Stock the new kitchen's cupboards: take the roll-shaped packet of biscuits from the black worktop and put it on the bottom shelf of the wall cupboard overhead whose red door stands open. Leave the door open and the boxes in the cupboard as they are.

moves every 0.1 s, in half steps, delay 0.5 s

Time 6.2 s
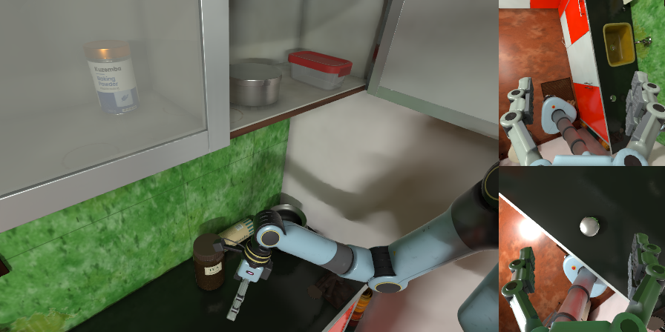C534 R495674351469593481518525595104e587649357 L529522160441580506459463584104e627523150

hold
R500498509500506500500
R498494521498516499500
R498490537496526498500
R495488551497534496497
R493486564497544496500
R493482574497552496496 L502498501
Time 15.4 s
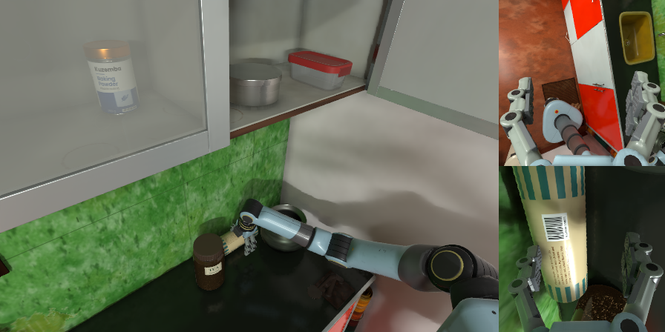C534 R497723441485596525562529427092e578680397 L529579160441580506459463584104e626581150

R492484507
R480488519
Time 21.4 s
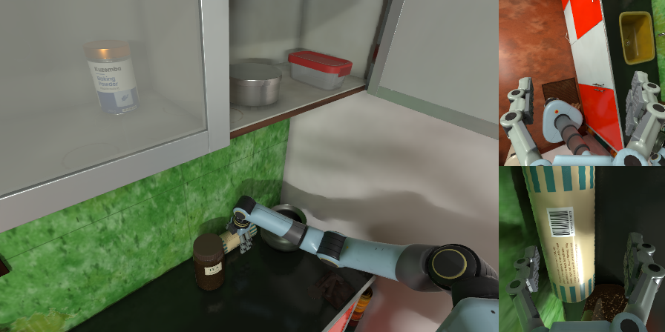C534 R493723444487596524562526426096e571676395 L529579160441580506459463584104e626581150

hold
hold
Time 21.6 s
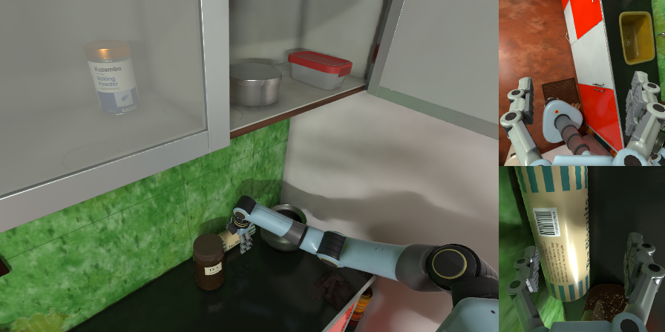C534 R493723444487596524562526426096e571676395 L529579160441580506459463584104e626581150

hold
hold
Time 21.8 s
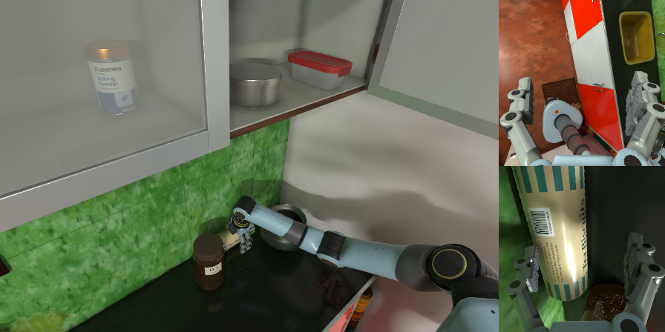C534 R493723444487596524562526426096e571676395 L529579160441580506459463584104e626581150

hold
hold
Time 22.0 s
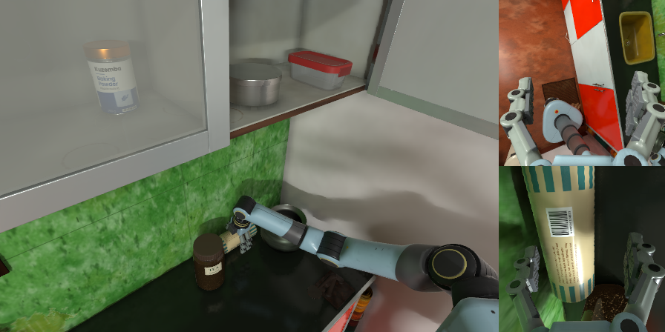C534 R493723444487596524562526426096e571676395 L529579160441580506459463584104e626581150

hold
hold
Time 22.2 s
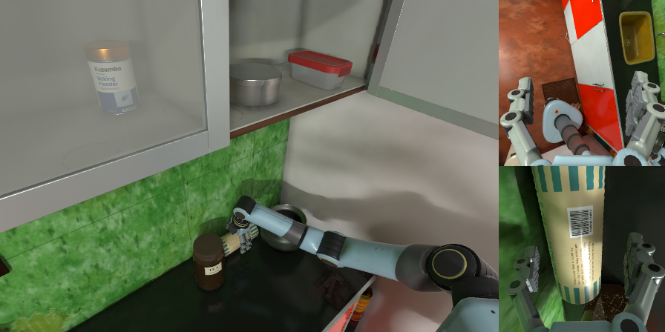C534 R493723444487596524562526426096e571676395 L529579160441580506459463584104e626581150

hold
hold
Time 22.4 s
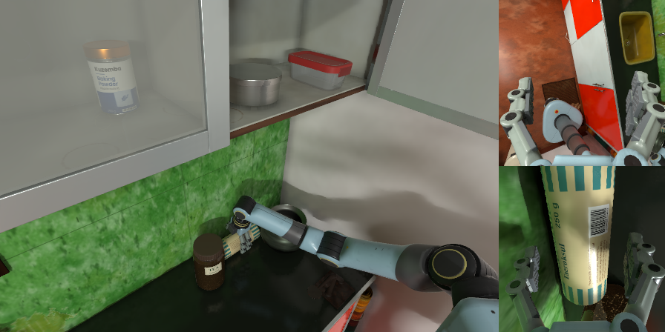C534 R493723444487596524562526426096e571676395 L529579160441580506459463584104e626581150

hold
hold
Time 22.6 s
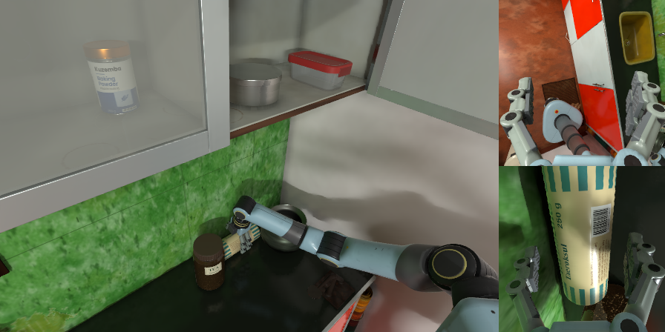C534 R493723444487596524562526426096e571676395 L529579160441580506459463584104e626581150

hold
hold
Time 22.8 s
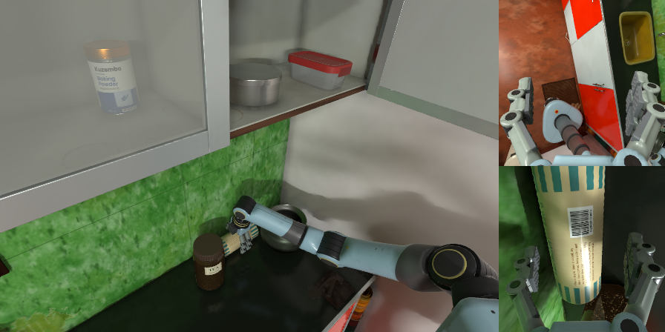C534 R493723444487596524562526426096e571676395 L529579160441580506459463584104e626581150

hold
hold
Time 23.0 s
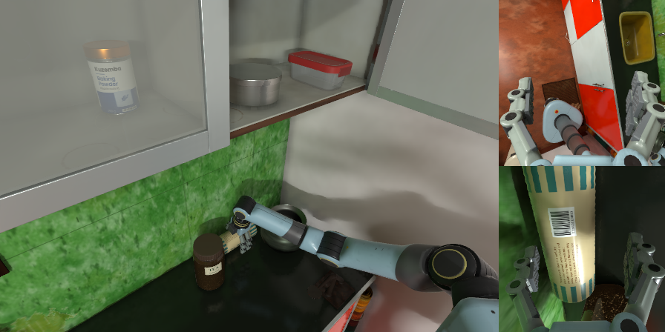C534 R493723444487596524562526426096e571676395 L529579160441580506459463584104e626581150

hold
hold
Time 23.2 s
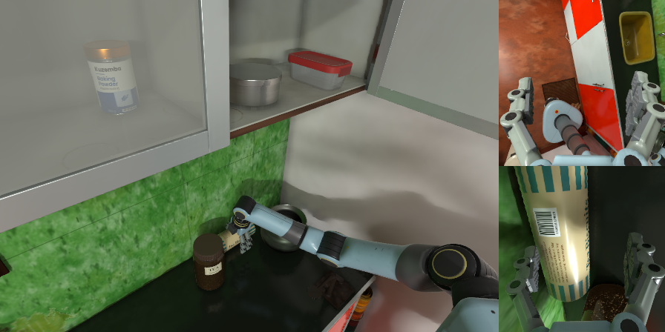C534 R493723444487596524562526426096e571676395 L529579160441580506459463584104e626581150

hold
hold
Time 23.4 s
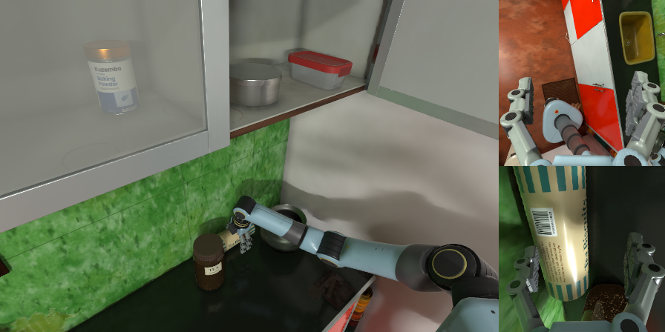C534 R493723444487596524562526426096e571676395 L529579160441580506459463584104e626581150

hold
hold
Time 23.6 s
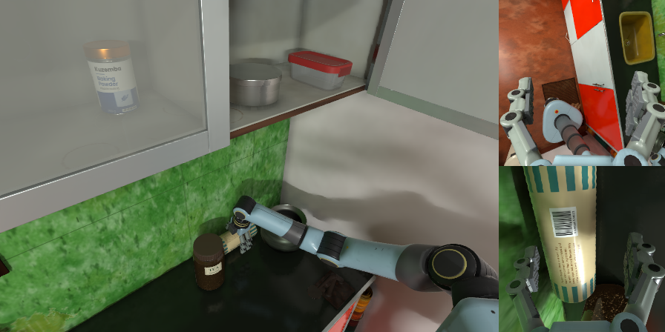C534 R493723444487596524562526426096e571676395 L529579160441580506459463584104e626581150

hold
hold
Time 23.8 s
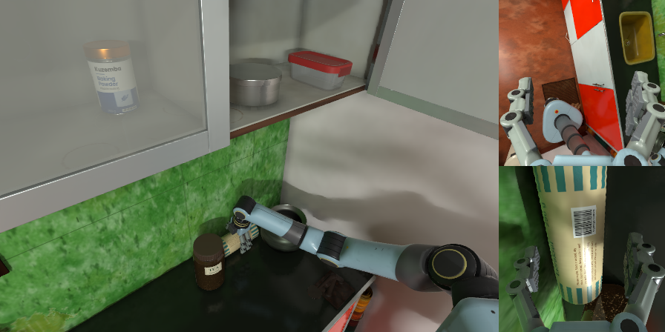C534 R493723444487596524562526426096e571676395 L529579160441580506459463584104e626581150

hold
hold
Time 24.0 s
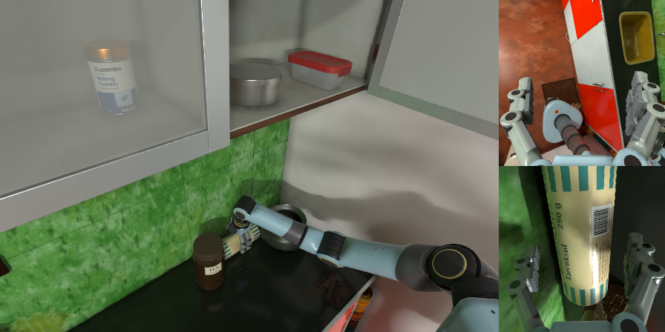C534 R493723444487596524562526426096e571676395 L529579160441580506459463584104e626581150

hold
hold
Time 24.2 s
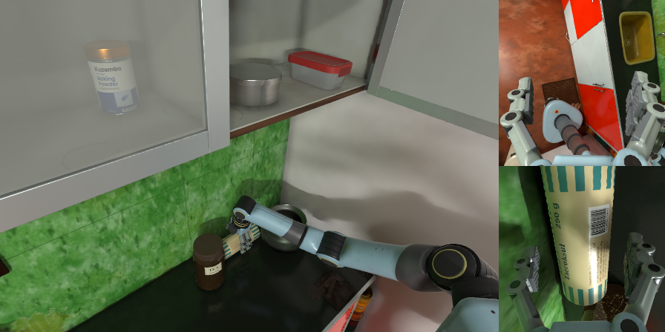C534 R493723444487596524562526426096e571676395 L529579160441580506459463584104e626581150

hold
hold
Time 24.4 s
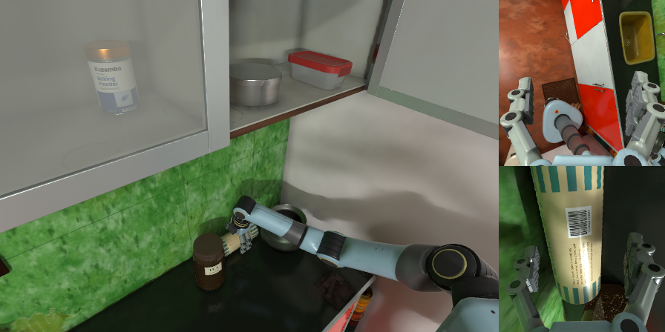C534 R493723444487596524562526426096e571676395 L529579160441580506459463584104e626581150

hold
hold
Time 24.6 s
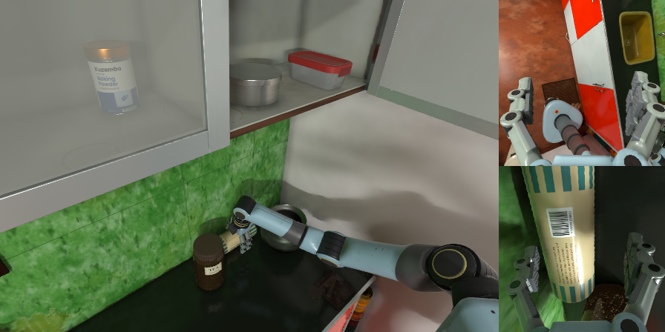C534 R493723444487596524562526426096e571676395 L529579160441580506459463584104e626581150

hold
hold
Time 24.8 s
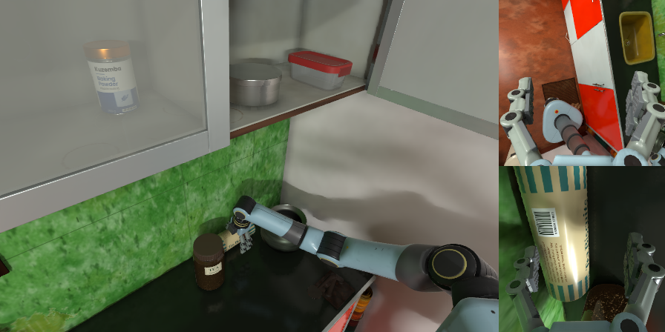C534 R493723444487596524562526426096e571676395 L529579160441580506459463584104e626581150

hold
hold
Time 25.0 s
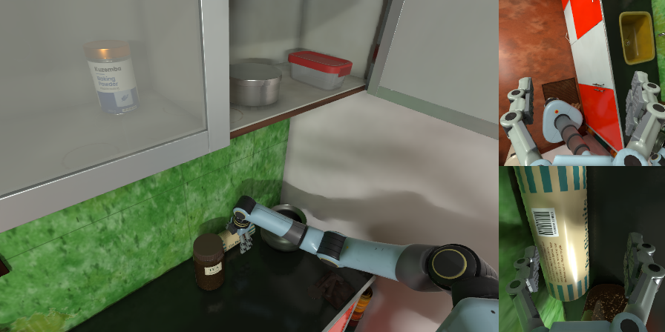C534 R493723444487596524562526426096e571676395 L529579160441580506459463584104e626581150

hold
hold
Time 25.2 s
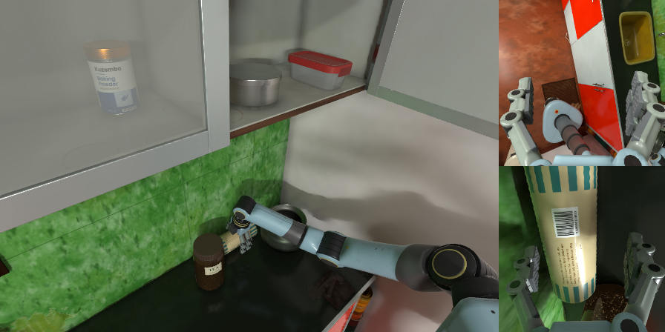C534 R493723444487596524562526426096e571676395 L529579160441580506459463584104e626581150

R496514500500500500506
R492528503500498500500
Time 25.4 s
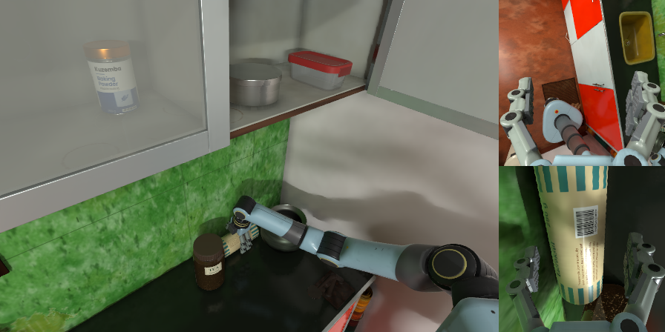C534 R493723444487596524562526426096e571676395 L529579160441580506459463584104e626581150

R492534503
R497528501
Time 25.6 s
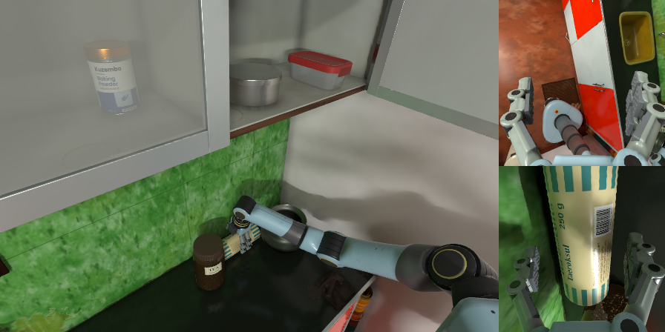C534 R493723444487596524562526426096e571676395 L529579160441580506459463584104e626581150

R500520500
R503512499
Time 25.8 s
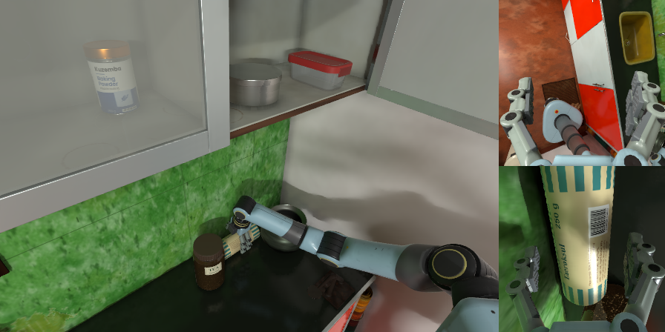C534 R493723444487596524562526426096e571676395 L529579160441580506459463584104e626581150

R503508499
hold
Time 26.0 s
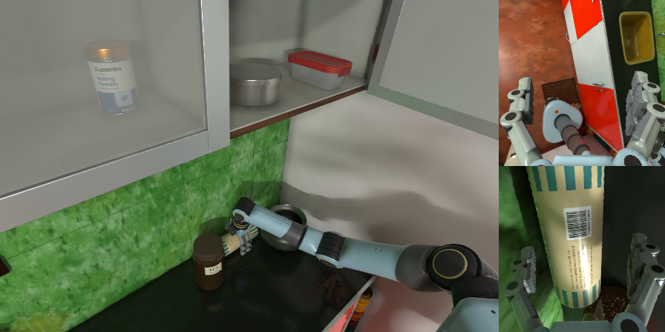C534 R492726444487596523562526426102e570676394 L529579160441580506459463584104e626581150

hold
R500502500500500500460
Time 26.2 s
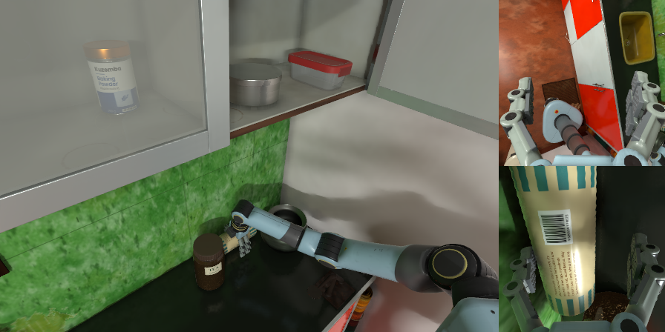C534 R491729444487596523563526427103e569676393 L529579160441580506459463584104e626581150

R500502500498500499460
R501502498498500499461
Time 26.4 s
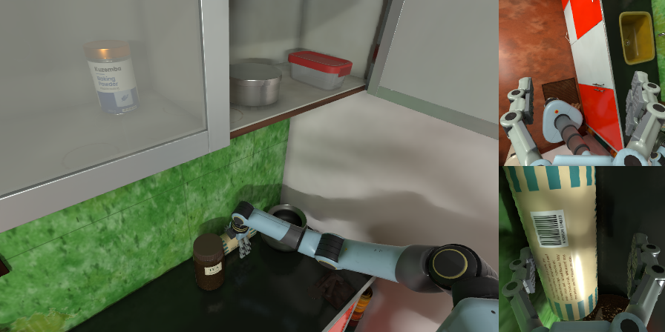C534 R492730444487596524563527427103e569677393 L529579160441580506459463584104e626581150

hold
R502498501
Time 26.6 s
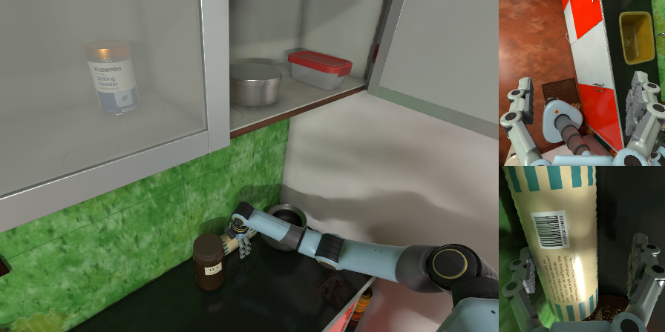C534 R492730444487596524563527427103e569677393 L529579160441580506459463584104e626581150

hold
hold
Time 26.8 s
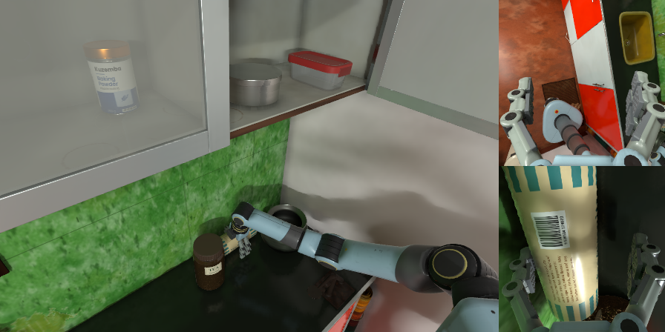C534 R492730444487596524563527427101e569677393 L529579160441580506459463584104e626581150

hold
E502492
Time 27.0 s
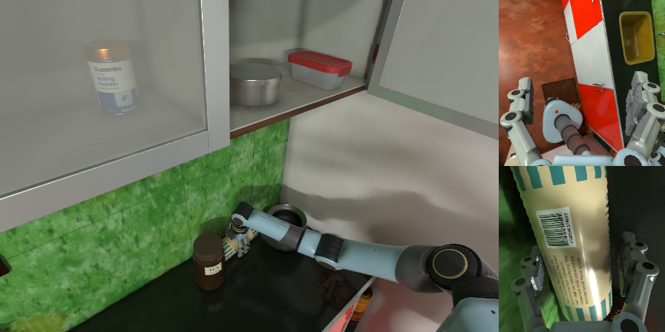C534 R492731444487596523563526427078e569677393 L529579160441580506459463584104e626581150

E507468
E515435
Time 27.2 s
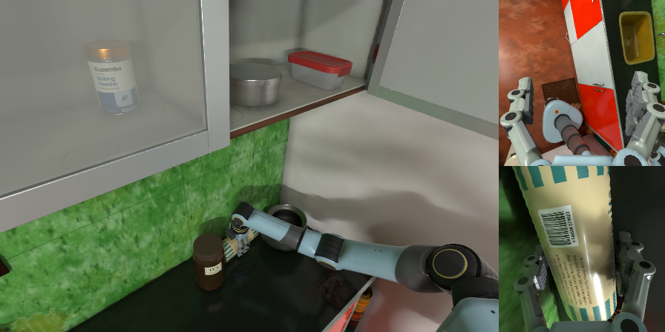C534 R492731444487596523563526427077e569677393 L529579160441580506459463584104e626581150

E522406
E525393
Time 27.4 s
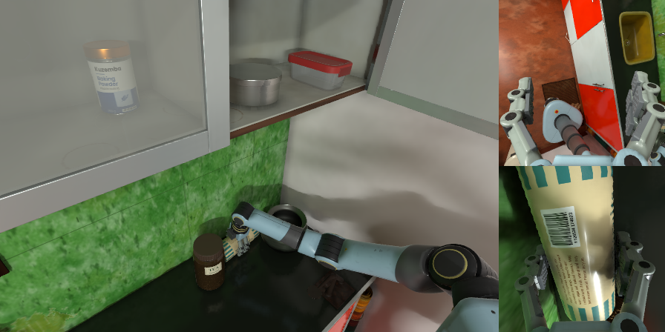C534 R492731444487596523563526427076e569677393 L529579160441580506459463584104e626581150

E523402
E516430
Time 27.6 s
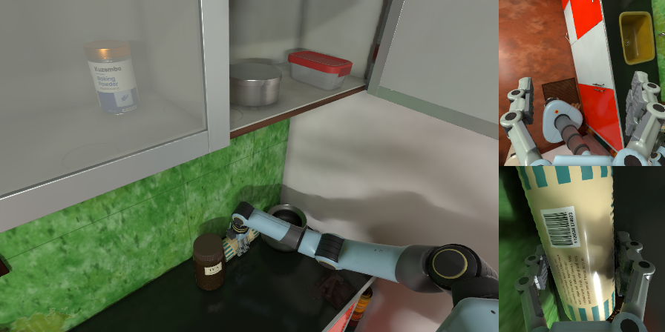C534 R492731444487596523563526427076e569677393 L529579160441580506459463584104e626581150

hold
hold
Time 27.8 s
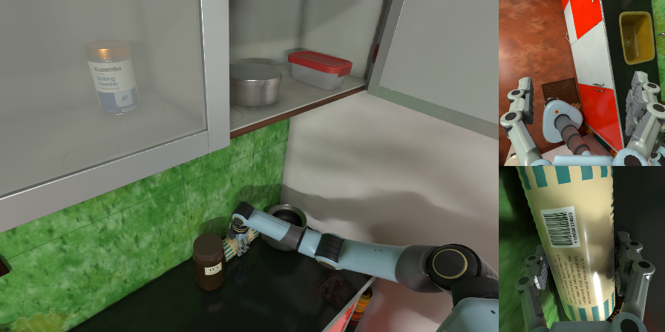C534 R492731444487596523563526427076e569677393 L529579160441580506459463584104e626581150

hold
hold
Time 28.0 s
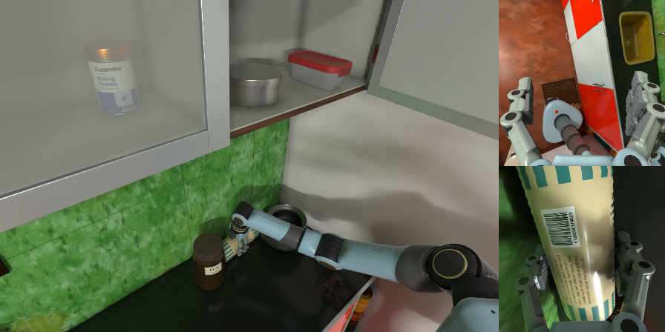C534 R492731444487596523563526427076e569677393 L529579160441580506459463584104e626581150

hold
hold
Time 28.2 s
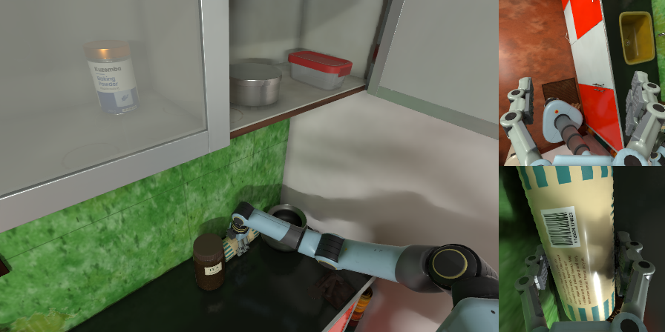C534 R492731444487596523563526427076e569677393 L529579160441580506459463584104e626581150

R499482502504502501500
R499460504508502503500
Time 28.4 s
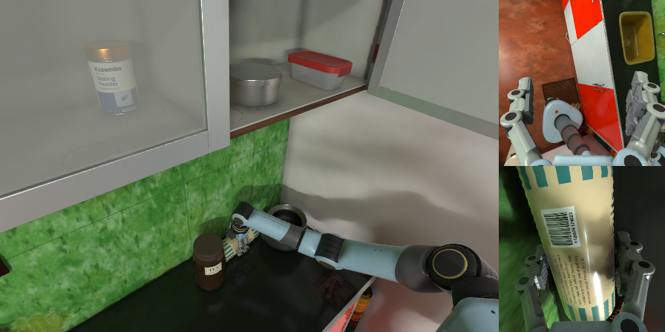C534 R492731444487596523563526427076e569677393 L529579160441580506459463584104e626581150

R501438506513502506500
R503422507517502507500
R501404506521504509500
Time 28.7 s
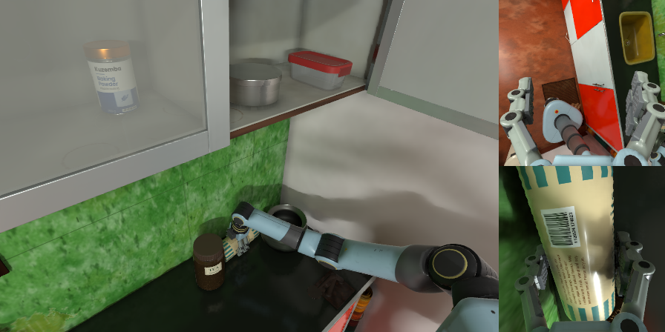C534 R492731444487596523563526427076e569677393 L529579160441580506459463584104e626581150

R500392507524506511500
R501384506526510515500
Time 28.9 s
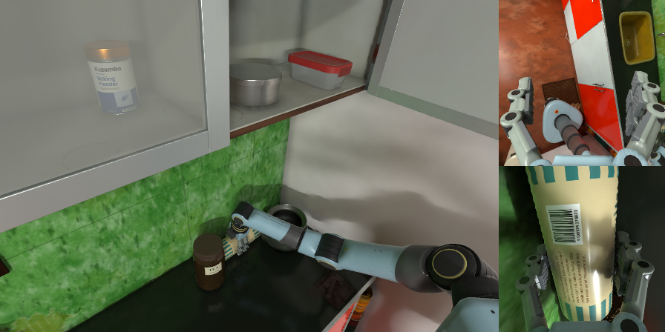C534 R491729444487596525562528427074e569677393 L529579160441580506459463584104e626581150

R502382504525512517500
R501378498526514519500
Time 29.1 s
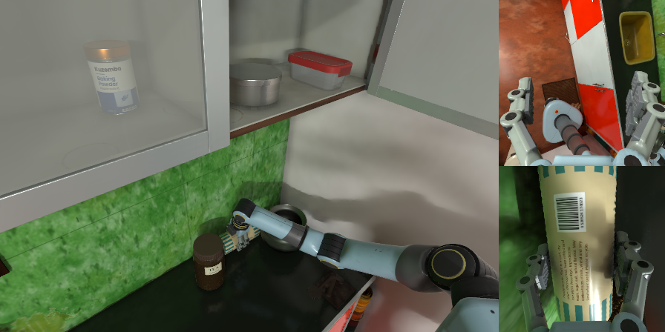C534 R492722445485594530561533428073e571677394 L529579160441580506459463584104e626581150

R500380493526516522500
R501382484525516524500
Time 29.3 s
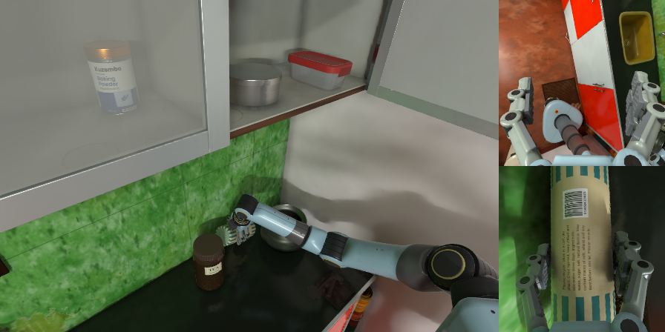C534 R492712445482591537559540430073e573678395 L529579160441580506459463584104e626581150

R502382475524516525500
R505384467522518524500
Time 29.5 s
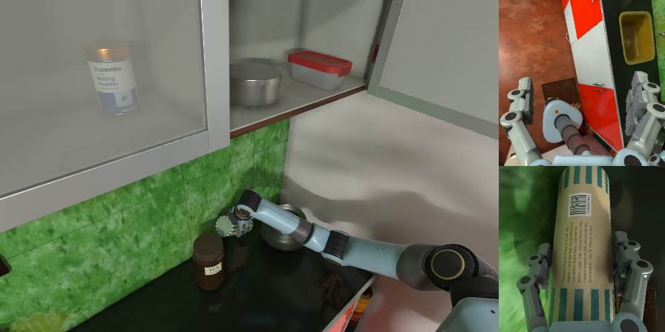C534 R492700446479586546554549432072e575677397 L529579160441580506459463584104e626581150

R505386463521518526500
R506388458519518529500
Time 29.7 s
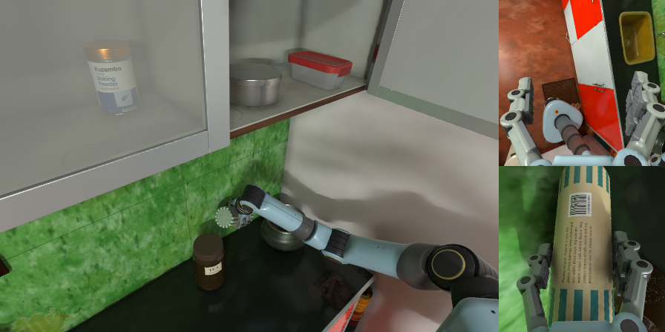C534 R492688445476581554547558434072e575676398 L529579160441580506459463584104e626581150

R509390453520518532500
R513392448520518532500
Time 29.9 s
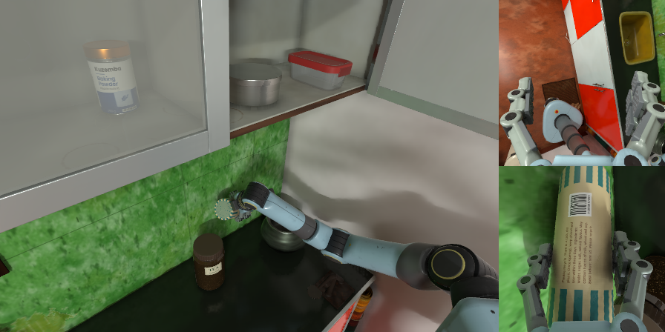C534 R492676443473574562538568437072e575676398 L529579160441580506459464584104e626581150

R518396444518518531500
R524400442517518533500
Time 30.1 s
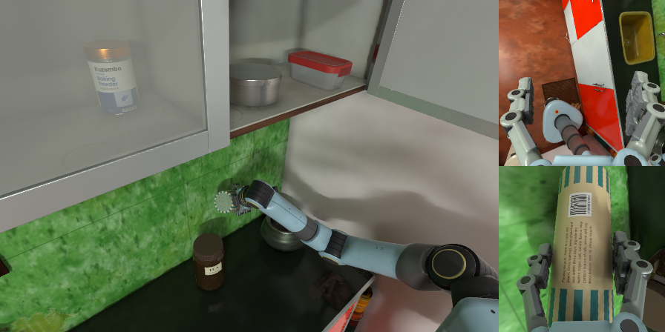C534 R493664440471566569528575440072e572676396 L529579160441580506459464584104e626581150

R531404439514518533500
R540410436511516534500
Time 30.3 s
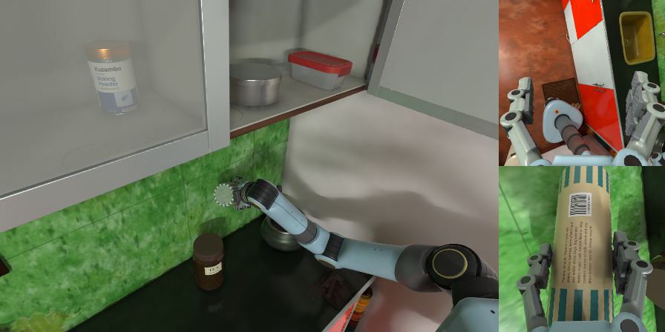C534 R493653435468558575516581444071e569676393 L529579160441580506459464584104e626581150

R549416434510514533500
R559424433507514533500
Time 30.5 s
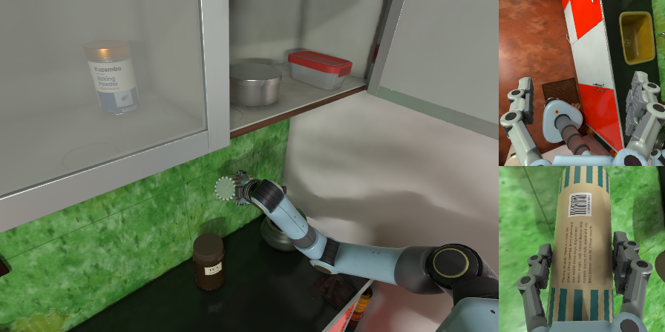C534 R495642430467549581503586449071e564676389 L529579160441580506459464584104e626581150

R566428433502512533500
R571432437498510532500
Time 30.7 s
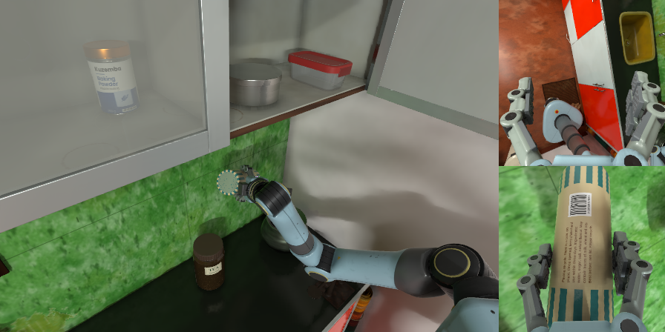C534 R498633424467541585490588454071e559677382 L528579160441580506459464584104e626581150

R576436440495510530500
R578436444495508530500
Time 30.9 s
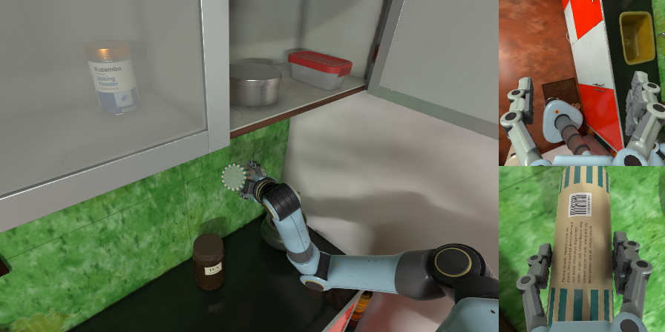C534 R502624417467534588477588457071e554676375 L529579160441580506459464584104e626581150

R580434448493506532500
R580430452491506532500
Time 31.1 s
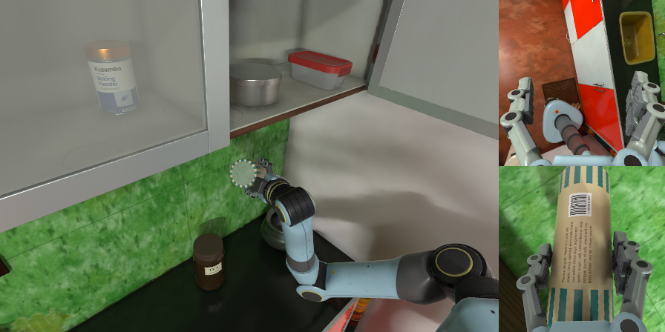C534 R508616410467529590466585460071e550676367 L529579160441580506459464584104e626581150

R579426456490506534500
R574416468493504536500
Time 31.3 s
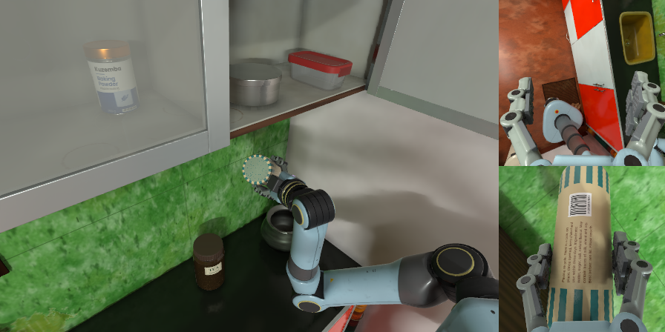C534 R516610403467527590455580460071e545674358 L529579160441580506459464584104e626581150

R568406478496504538500
R555396493498506539500
